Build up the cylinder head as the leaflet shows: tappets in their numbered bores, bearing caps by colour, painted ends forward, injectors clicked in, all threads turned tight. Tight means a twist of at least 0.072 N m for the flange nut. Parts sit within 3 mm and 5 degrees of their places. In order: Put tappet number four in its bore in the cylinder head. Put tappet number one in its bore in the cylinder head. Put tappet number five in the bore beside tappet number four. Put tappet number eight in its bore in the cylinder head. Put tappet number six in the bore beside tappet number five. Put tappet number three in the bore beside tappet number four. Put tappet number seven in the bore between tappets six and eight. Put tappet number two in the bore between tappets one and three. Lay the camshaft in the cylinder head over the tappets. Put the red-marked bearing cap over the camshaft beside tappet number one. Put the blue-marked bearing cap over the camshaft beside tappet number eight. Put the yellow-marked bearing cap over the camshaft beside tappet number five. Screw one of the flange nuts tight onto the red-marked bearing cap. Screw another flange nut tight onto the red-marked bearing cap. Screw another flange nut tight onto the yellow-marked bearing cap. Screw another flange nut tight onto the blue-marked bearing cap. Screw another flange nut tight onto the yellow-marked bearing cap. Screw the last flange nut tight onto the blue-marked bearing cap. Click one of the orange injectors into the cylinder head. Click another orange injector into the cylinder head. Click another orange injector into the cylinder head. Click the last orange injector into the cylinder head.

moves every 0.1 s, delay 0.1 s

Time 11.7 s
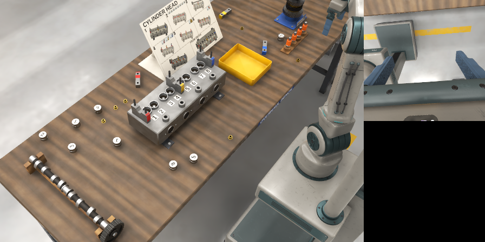C553 R642734541500600501565499576110e623673454

hold
R500498500
R500492500e500492500
R500483500e500483500
R500476500e500478500
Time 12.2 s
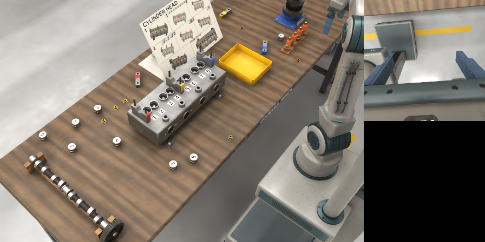C553 R642730541500600501565499576110e623670454

R500474500e500478500
R500475500e500478500
R500477500e500478500
R500478500e500478500
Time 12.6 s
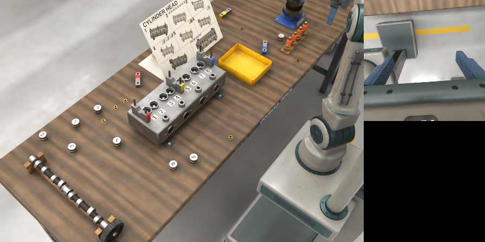C553 R642720541500600501565499576110e623661454

R500479500e500478500
R500479500e500478500
R500481500e500478500
R500486500e500479500
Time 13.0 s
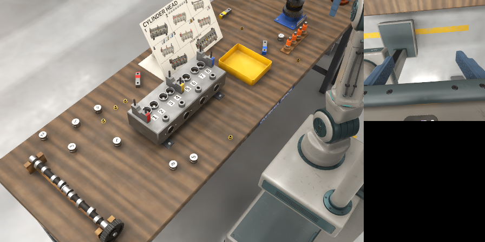C553 R642711541500600501565499576110e623651454

R500493500e500488500
hold
hold
hold
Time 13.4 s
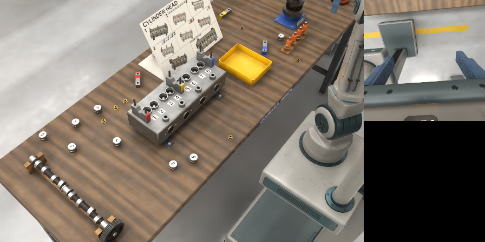C553 R642709541500600501565499576110e623648454

hold
hold
B507500503
B521500509
B538501517
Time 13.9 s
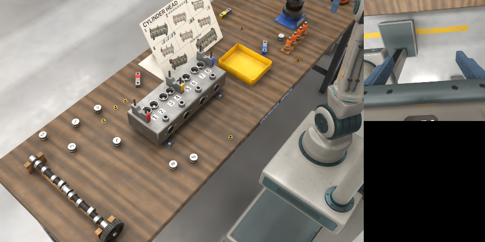C553 R641709541499600501565499576110e623648455

B550501523
B556501524
B557501523
B552501523
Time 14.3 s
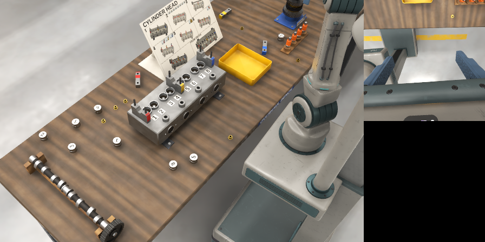C553 R614709557500600501559499581110e601648469

B542501519
B528501512
B512500504
hold
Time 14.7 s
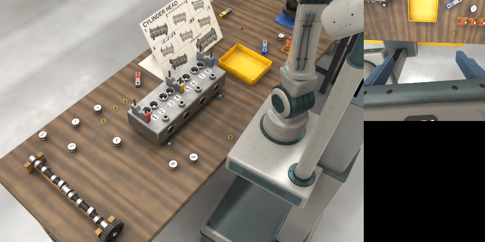C553 R597709564500600501555499583110e589648476

hold
hold
hold
hold
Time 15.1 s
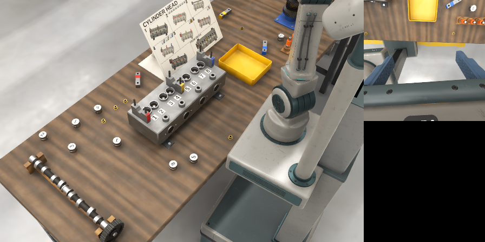C553 R599709564500600501556499583110e590648476

hold
hold
hold
R501503503
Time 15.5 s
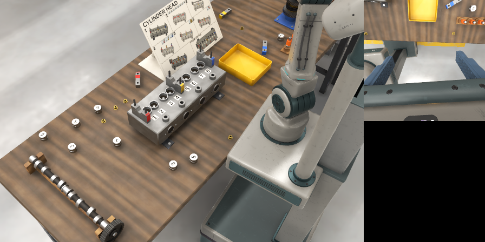C553 R599709564500600501556499583110e590648476

R503508507500499500485
R507520517
R510532525500498500465
R511541529
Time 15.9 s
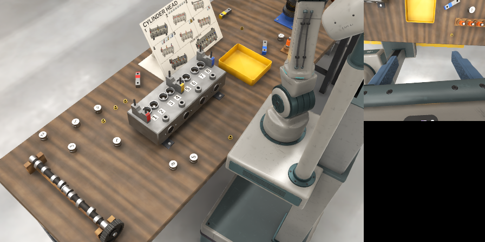C553 R601717570500600501554499584073e587650483

R512544530500498500482
R512544530
R512544531500498500491
R512545530
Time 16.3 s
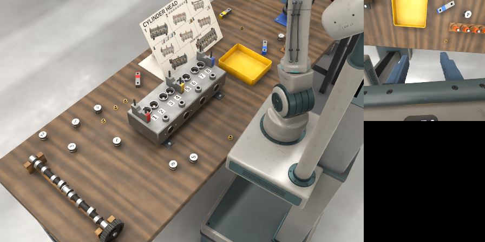C553 R606733581500600500552500585046e585655495

R512545530500499500500
R512544530501499500500
R512544530501498500500
R512545529
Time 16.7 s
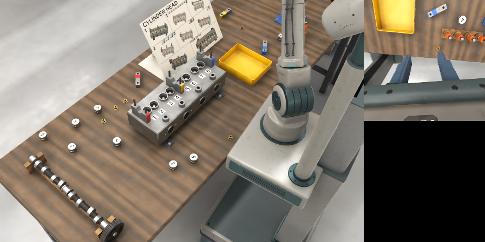C553 R612755595500600500550500587046e586667517

R512545529500499500500
R512545529500498500500
R512545530
R511545529501499500500
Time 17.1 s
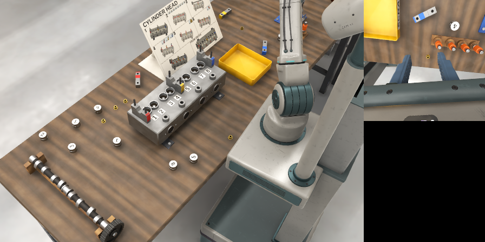C553 R617774608500600499548501588046e589681532

R511545529501499500500
R512545529501498500500
R512545529
R511545529500498500500
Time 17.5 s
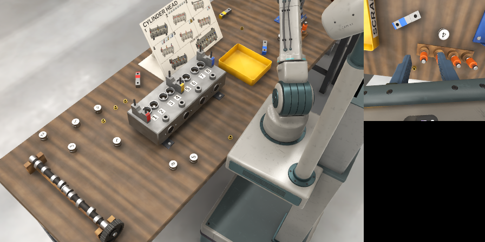C553 R622793620500600500546500589046e595700544

R511543528
R509538523
R507531518501499500500
R504521510
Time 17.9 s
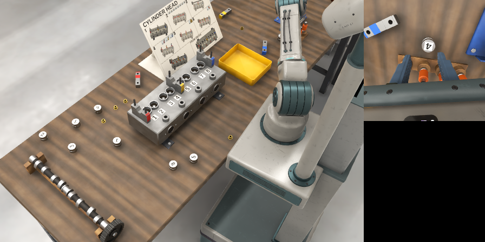C553 R626808629500600499545501589046e601717550

R502512505
hold
hold
hold
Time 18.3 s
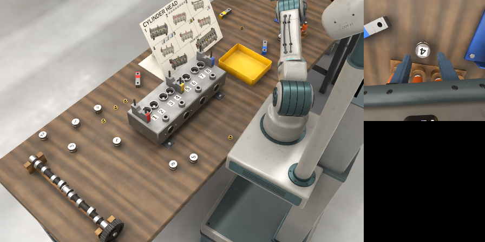C553 R627813631500600500544500590046e603725551

hold
R499507498500499500500
R499515497
R499522498500499499500
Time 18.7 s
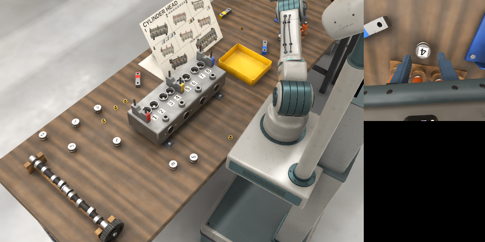C553 R626815631500600500543500590046e603725551

R499524499
R499519499
R500512499e499508501
R500505500e498505501
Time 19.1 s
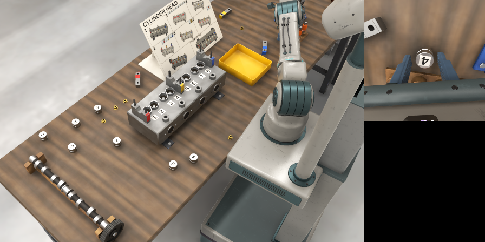C553 R626823630501600500543500590046e603730552

Re498503501
hold
R500499500500500500474
hold
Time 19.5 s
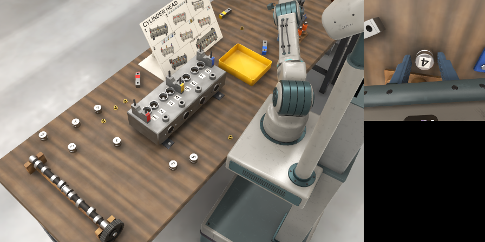C553 R626824630501600500543500590046e602732552

hold
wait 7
R500494499500499500500
R498487497500497500500
R487479489500493501500
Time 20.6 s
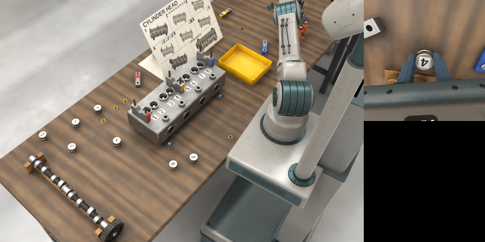C553 R626823630501600500542500591030e601729552

R475475479500490500500
R466471471500488500500
R463470468500488500500
R462471467499489500500
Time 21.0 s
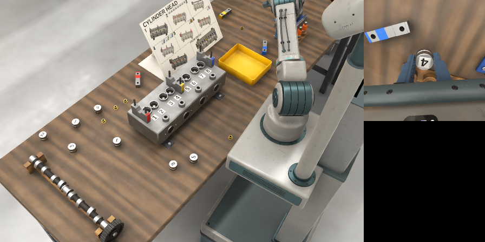C553 R617814623500600501531499595030e594712549

R461472467499490500500
R461473467499490500500e475459475
R462473466499490500500e476462473
R462473466499490500500e479464471
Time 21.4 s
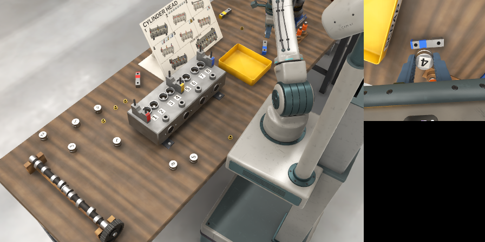C553 R601802609500600500516500599030e584692539

R461473467500490500500e482466470
R461474467500490500500e483469469
R461475466499491500500
R461476466499491500500
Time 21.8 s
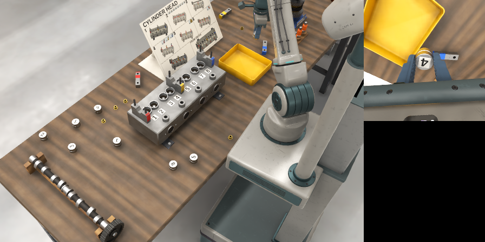C553 R582789593500600501499499600030e574675523

R461476466500491500500
R461477466500490500500
R461477466499490500500
R460478466499490500500
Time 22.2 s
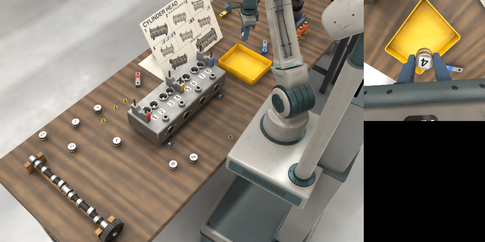C553 R566779579500600501485499599030e569665509

R460478466500491500500
R459479465500491500500
R460480465499490500500
R459482465499490500500
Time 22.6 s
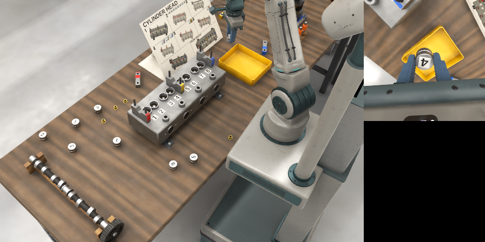C553 R550771567500600501474499596030e568659498

R459482466500490500500
R459483465500490500500
R458485464500490501500
R458487464500489500500
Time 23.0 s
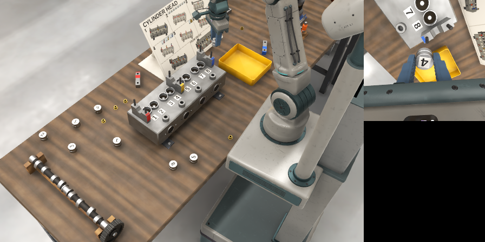C553 R530763550501600500458500591030e567655486

R458489464499489500500
R457492464499489500500
R457496464500489500500e487501488
R457501463500489500500e484503489
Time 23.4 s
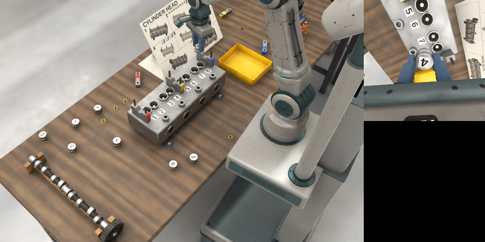C553 R512759535501600500444500583030e563654480

R457507463500488501500
R461518467500488501500
R466529471499489500500
R474540478499490500500
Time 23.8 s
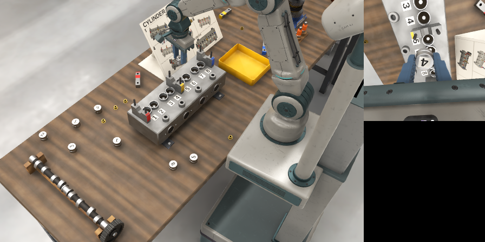C553 R495764520500600500431500572030e554658479

R483547486500492501500
R493546493500495501500
R498539498
R501527500
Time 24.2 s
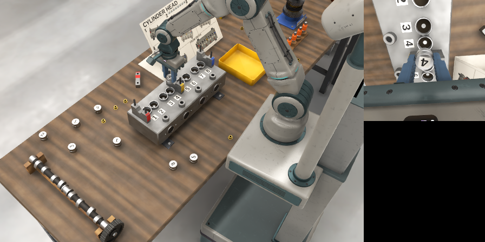C553 R488781515500600500424500565030e545663483

R501517500
R501507500
hold
hold
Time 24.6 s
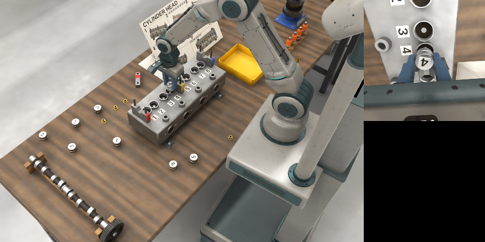C553 R489789515500600500424500565030e541667485

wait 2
R499501500
R498502500
R498504500
R499505501
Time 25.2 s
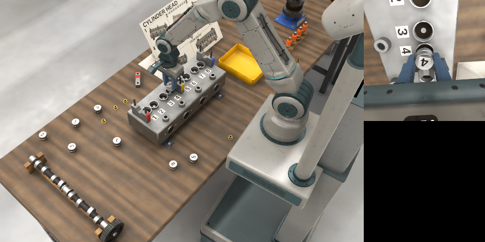C553 R488790515500600500424500565030e541667485

R500506500
R500506500
R500505500
R500505500
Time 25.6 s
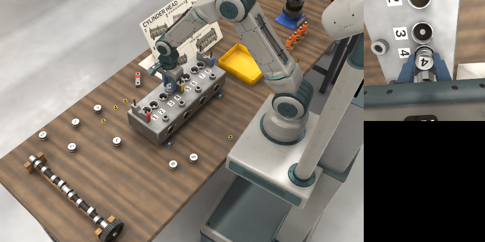C553 R488793515500600500424500565030e539668486

R500506500
R500506500
R500505500
R500503500
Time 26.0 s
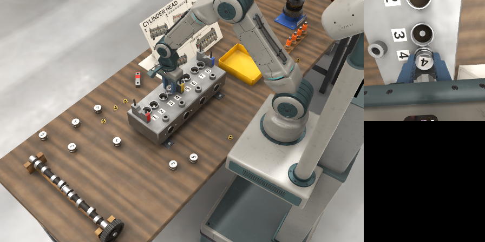C553 R488795515500600500424500565030e538669487

hold
hold
R500501500500500500512
hold
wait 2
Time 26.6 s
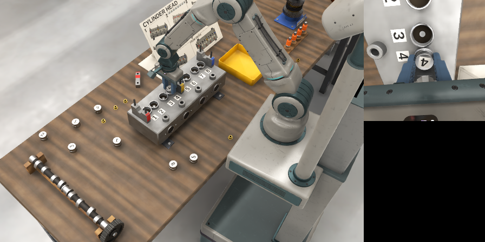C553 R488795515500600500424500565030e538670487

hold
hold
R500497500
R500490500
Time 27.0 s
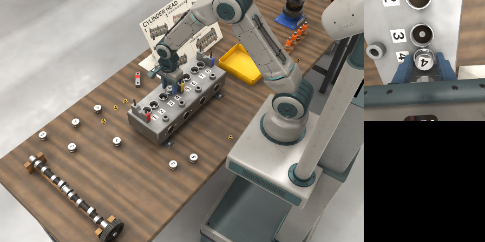C553 R488795515500600500424500565042e538670487

R499480499500499500500
R495469496500497500500
R488463490500495500500
R476465480500493500500
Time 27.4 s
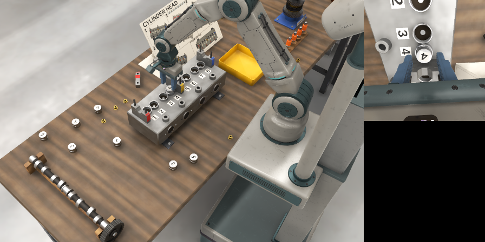C553 R486786514500600500422500563042e541666485

R466471472500491500504e495498482
R460480467500489499500
R458488465500489500500
R457495465500490500500
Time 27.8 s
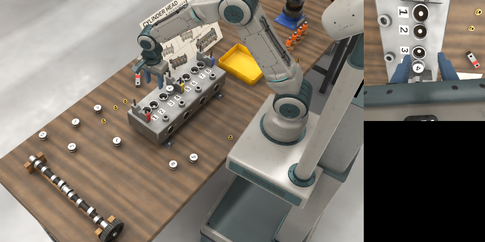C553 R470774500500600500413500550046e538666477

R457500464500490500500
R457506464500490500500
R458513465500490501500
R460521467500490501500
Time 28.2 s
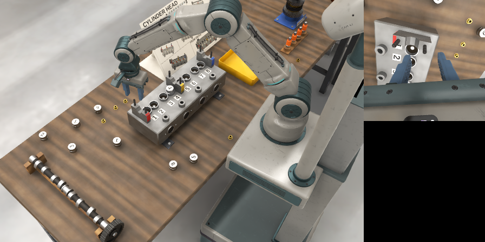C553 R454776487501600500408501538046e530672474

R463529469500490500500
R468536473500491500500
R474543479500493501500
R482548485499494501500
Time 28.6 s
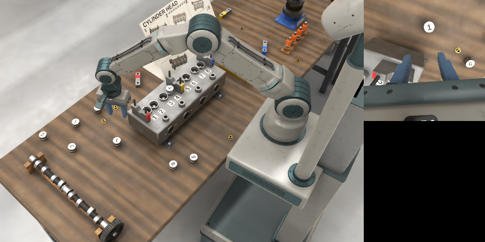C553 R439789474501600501403501525046e517685470

R488550490499495501500
R494545495
R498535498500499500500
R500523500
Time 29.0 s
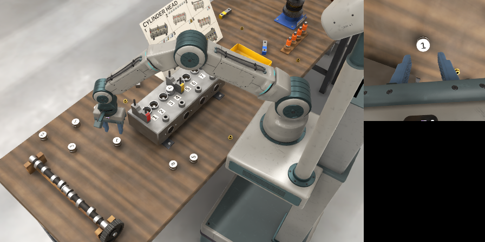C553 R434810471501600500402501519046e507702469

R500513500
R501505500
R501501500
hold
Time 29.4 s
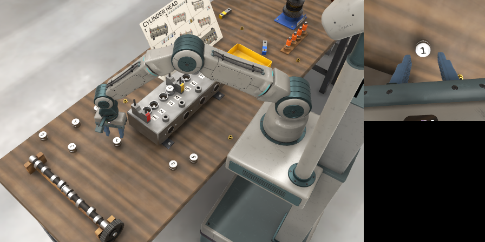C553 R434813471501600500402501519046e506704469

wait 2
R501506499
R501513498
R501520498e495511495
R501522499
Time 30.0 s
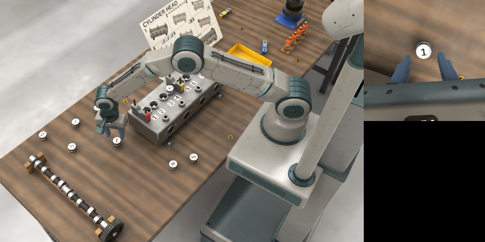C553 R434816470501600500402501519046e505705469

R501518500
R500511500500500501500
R501505500
hold
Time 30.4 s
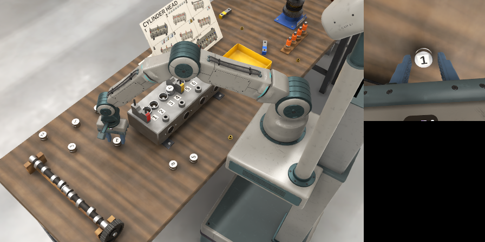C553 R435823470500600500402500519046e503710468

hold
R500499500500500500474
hold
R500500500
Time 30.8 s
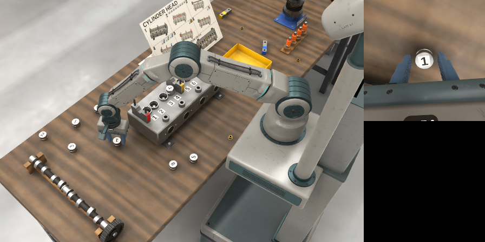C553 R435824470500600500402500519033e503710468

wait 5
R499501501
hold
hold
hold
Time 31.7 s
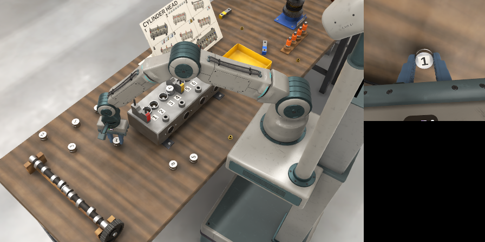C553 R435824470500600500402500519030e503710468

R500493501
R500483501
R500466500
R501453500
R502444501500502500500
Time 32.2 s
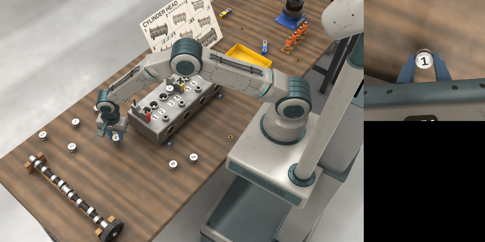C553 R434814470500600500402500519030e507702468

R505443503500504499500
R508443506500505499500
R513445509500507500500
R521448513500510500500
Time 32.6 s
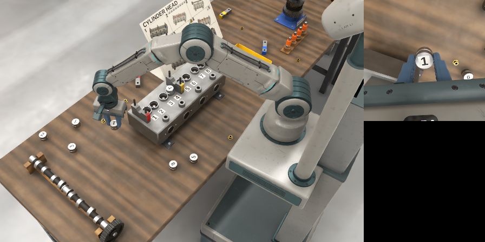C553 R436793471500600500403500524030e513691468

R528453517500512499500
R535463523500515499500
R541473527500518500500
R545485529500520500500e533471501
